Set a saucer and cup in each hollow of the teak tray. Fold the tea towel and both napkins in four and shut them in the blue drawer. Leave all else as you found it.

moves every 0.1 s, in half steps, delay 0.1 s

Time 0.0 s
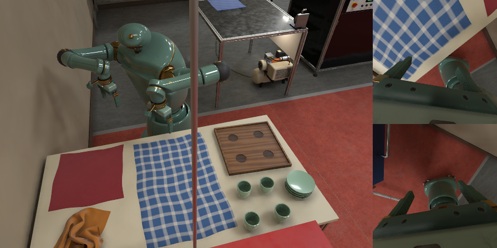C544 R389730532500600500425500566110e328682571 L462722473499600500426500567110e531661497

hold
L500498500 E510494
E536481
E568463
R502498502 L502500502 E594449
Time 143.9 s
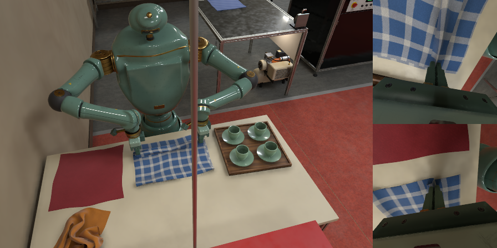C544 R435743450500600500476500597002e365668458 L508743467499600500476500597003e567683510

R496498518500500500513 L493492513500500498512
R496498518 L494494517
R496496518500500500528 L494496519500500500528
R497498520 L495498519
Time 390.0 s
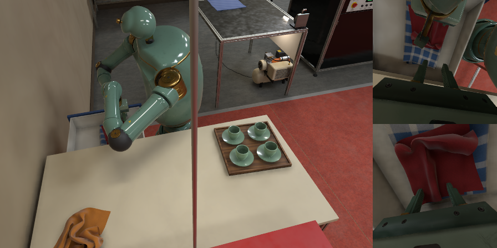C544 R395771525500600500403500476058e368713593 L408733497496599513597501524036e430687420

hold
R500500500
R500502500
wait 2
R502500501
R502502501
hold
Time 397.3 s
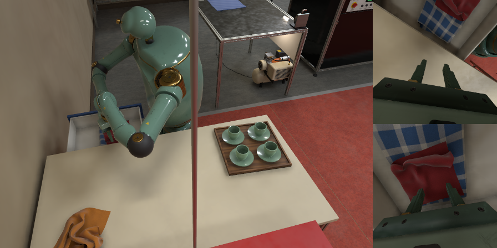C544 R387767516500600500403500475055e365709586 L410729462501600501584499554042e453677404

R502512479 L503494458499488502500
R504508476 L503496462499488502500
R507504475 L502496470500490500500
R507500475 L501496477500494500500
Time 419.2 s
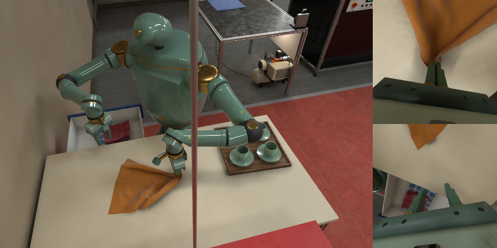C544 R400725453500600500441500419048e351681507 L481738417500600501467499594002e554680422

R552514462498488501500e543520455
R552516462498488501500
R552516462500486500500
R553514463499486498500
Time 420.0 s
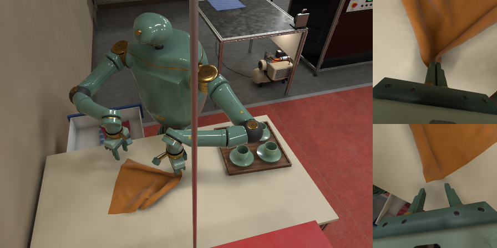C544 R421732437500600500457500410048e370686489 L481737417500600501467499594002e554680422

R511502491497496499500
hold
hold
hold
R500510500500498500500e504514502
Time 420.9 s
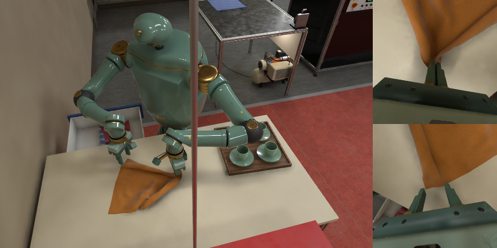C544 R424735435500600500461500408048e374692488 L481738417500600501467499594002e554680422

R502528499
R500522500500498500500
R498516501
R501512502
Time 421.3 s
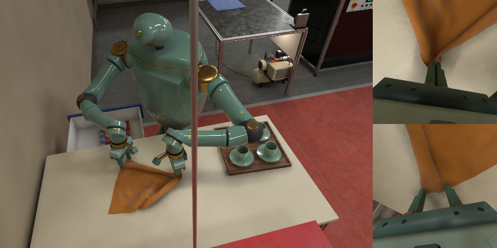C544 R424743435500600500463500407048e376696489 L481737417500600501467499594002e554680422

R501508502
hold
R500500500500500500497
hold
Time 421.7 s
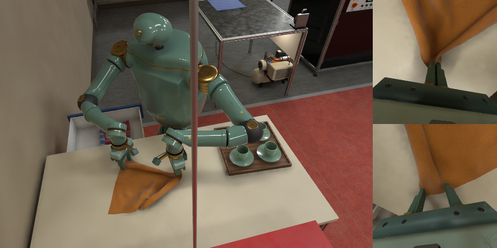C544 R424745435500600500464500407048e376698490 L481738417500600501467499594002e554680422

hold
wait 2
R501500502
R501502502
R501504502498500501503
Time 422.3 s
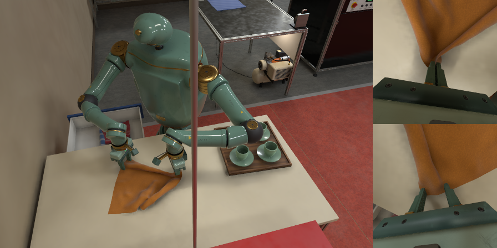C544 R424745435500600500464500407045e376698490 L481738417500600501467499594002e554680422

R498506501
R498506501
R498506501500500500497
hold
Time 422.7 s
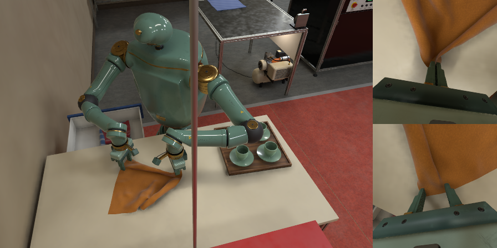C544 R424746435500600499464500407048e376698490 L481737418500600501467499594002e554680422

hold
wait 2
R498506501501500502490
R498506501501500502490
R500504500500500500504
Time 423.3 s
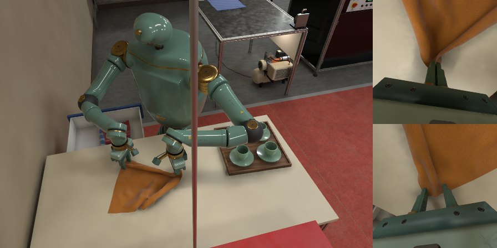C544 R424746435500600500464500407036e377698490 L481738418500600501467499594002e554680422

hold
R499504503500500500490
R499506503500500500490
hold
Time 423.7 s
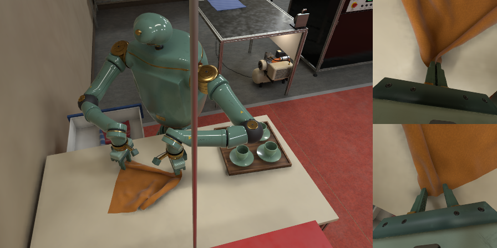C544 R424746435500600500464500407030e376698490 L481738418500600501467499594002e554680422

R500504500500500500503
R500504500500500500495
hold
R499506503
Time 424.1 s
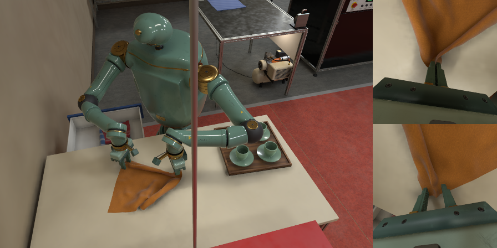C544 R424746435500600500464500407029e376698490 L481738418500600501467499594002e554680422

hold
R499504503500500500492
hold
R500506500
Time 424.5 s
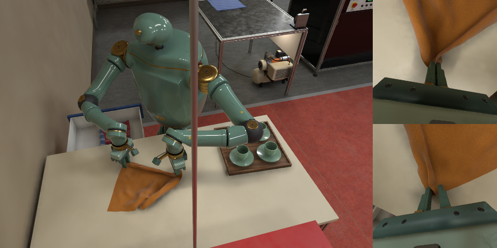C544 R424746435500600500464500407018e376698490 L481737418500600501467499594002e554680422

hold
R498504501501500502493
hold
hold
R501506502
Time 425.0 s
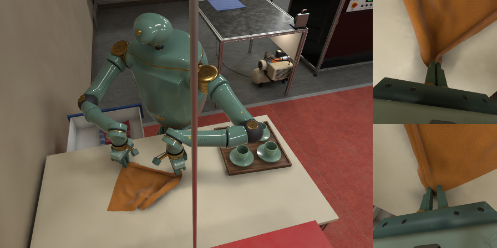C544 R424746435500600500464500407012e377698490 L481737418500600501467499594002e554680422

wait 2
R499506503502500499494
R499506503502500499494
R499506503500500500500
hold
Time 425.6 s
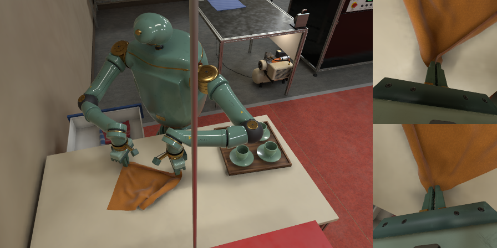C544 R424746435500600500464500407004e376698490 L481737418499600501467499594002e554680422

hold
hold
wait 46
R500500500 L500498500500506500500
R498496501498500501500 L499496498497514499500
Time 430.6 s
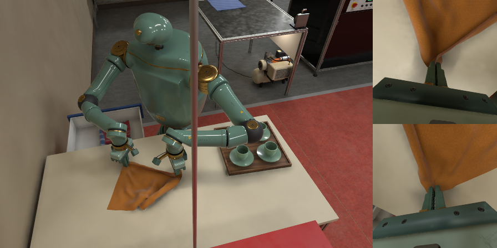C544 R424746435500600500464500407004e376698490 L481737418499600501467499594002e554680422

R498488501498498501500 L496494498496524500500
R497480499497498502500 L495492496496528500500
R499478498497498502500 L496492498496530500500
R499480498497498502500 L495492496496532500500
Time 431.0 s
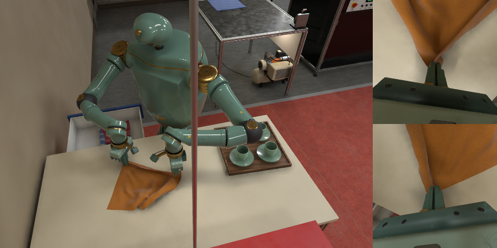C544 R423743435499600498465498406002e376697490 L480736417499600499482501598002e554680421

R497480499496498500500 L495492496496532500500
R497478499496496500500 L495492496496530500500
R496478498 L493492497495530499500
R498478497497498502500 L494490494495532499500
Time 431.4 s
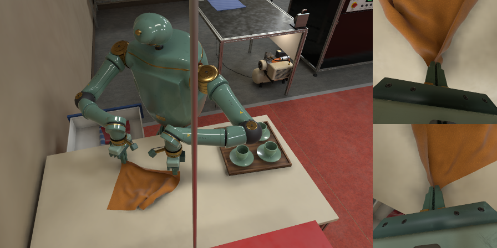C544 R423739434498600495467494406002e374694489 L479735416499600495508505600002e553680421

R495480496497498502500 L493488492496532500500
R492478495497498502500 L490486492496528500500
R487468489490502503500 L482476483490520503500
R480458482485504507500 L473466472484512505500
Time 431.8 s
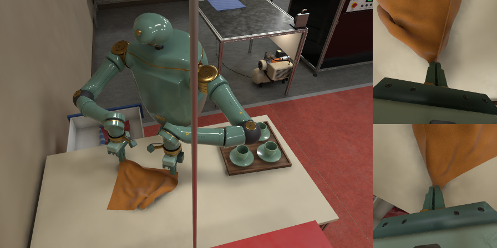C544 R421734433497600492468491406002e373691489 L477732414497600491530509595002e552680421

R476454480484506508500 L469460468483508506500
R473458479484506508500 L468458466482506509500
R472460477484506508500e489488505 L470460467484506508500
R472460477484506508500e490490503 L470460467484506508500
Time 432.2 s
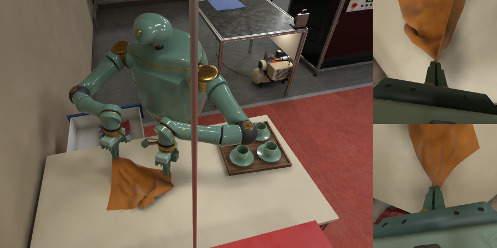C544 R416725428491598480465478409002e370686489 L470724406491597479535522591002e548678419

R471458480485506507500e490484503 L468460466484506508500
R470458478485506507500 L468458466483506506500
R473458479484506508500 L469458468483506506500
R473460479484506508500 L469460468484506508500
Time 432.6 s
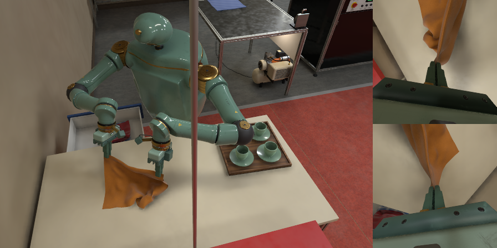C544 R411717424486595471463468413002e368683490 L464716400486594470537533587002e544676417

R472458477484506508500 L468458466484506508500
R472460477485506507500 L468460466485506507500
R469460477485504507500 L468460466485504507500
R468462475487504506500 L468462466487504506500
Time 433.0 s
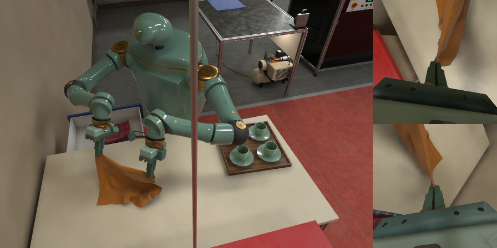C544 R404707418479589460461455420002e367679490 L456706391480589459539546580002e539675415

R470462474490504506500 L466462467490504506500
R469464472490502506500 L467464464490502506500
R469464472490502506500 L467464464488502507500
R467464473490504506500 L466464467490504506500
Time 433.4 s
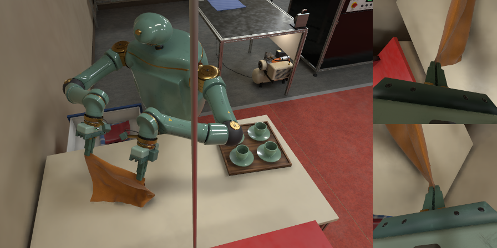C544 R398701413475585454461448424002e366676490 L450699384476585454539552576002e533674413

R469462472489504505500 L466464467490504506500
R469464472489504505500 L466462467488504507500
R469464472490504506500 L466464467488504507500
R470462474490502506500 L466464467490504506500
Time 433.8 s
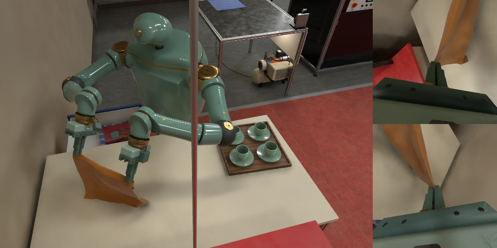C544 R390692405470580448461440430002e367674489 L441691376470580447538561570002e527672412

R470464474490502506500 L466464467490502506500
R470464474490504506500 L466464467489502505500
R471466475490504506500 L469466468489502505500
R475470478491502505500 L473470472491502505500
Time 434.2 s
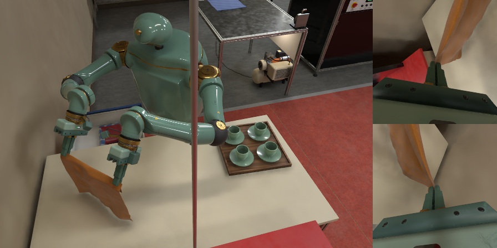C544 R384684399466575443462434435002e368671488 L434683368467575442538566565002e520671412

R480476482493502504500 L479476480493502504500
R487482489494502501500 L484482486493502504500
R492488495497500502500 L493490492
L499496498
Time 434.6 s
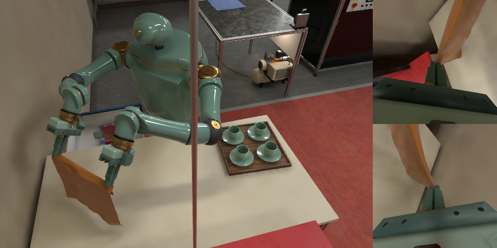C544 R380681396464572441463430438002e368668488 L430679364464571440537570561002e515670412

R501498502498500501500
hold
R501500502
L501498502
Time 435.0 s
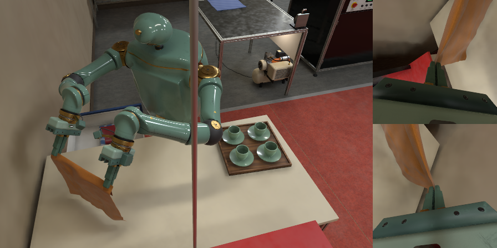C544 R380680395463571440463430439002e368668488 L430679364464571439536571561002e515670412

hold
L503498501
R503500501 L505498501
hold
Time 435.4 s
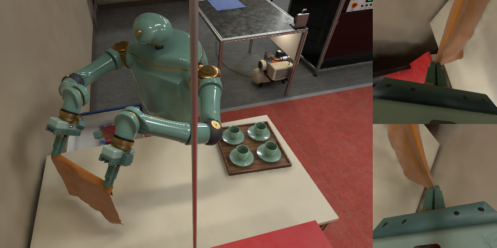C544 R380680395463571440463430439002e368668488 L430679364464571439536571561002e515670412

R501498502
hold
hold
hold
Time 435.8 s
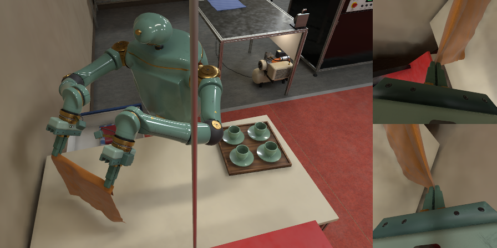C544 R380680395463571440463430439002e368668488 L430679364464571439536571561002e516670412

hold
hold
hold
hold
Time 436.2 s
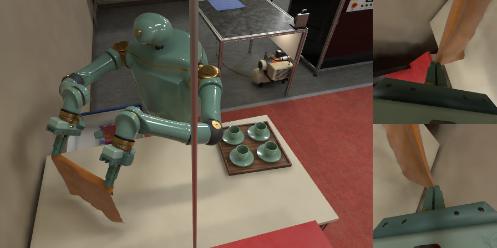C544 R380680395463571440463430439002e368668488 L430679364464571439536571561002e516670412

hold
hold
hold
hold
hold
